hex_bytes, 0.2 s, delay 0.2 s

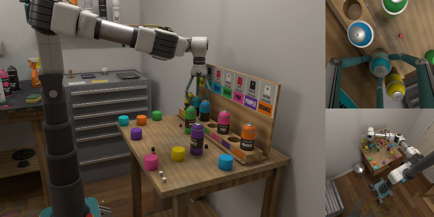R 178 410 1248, 0 100 0, -80 0 61, 46, tips 0 -29 199, 27 16 199, -24 15 199. Base. Camera 1364, 0 33 94, 100 -1 0

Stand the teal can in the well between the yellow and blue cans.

800800800800800800B4C8007E68038258078027E5811801800800800
